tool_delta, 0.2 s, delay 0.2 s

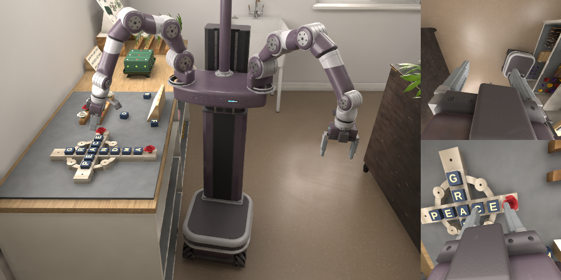R -518 806 1356, -30 95 -1, -1 1 100, 56. L 483 772 1087, 0 100 0, -98 0 18, 94. Base. Camera 932, 0 55 84, 100 0 0

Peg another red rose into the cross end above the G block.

R570594522504501484500 L500500500500500500500 B500500500
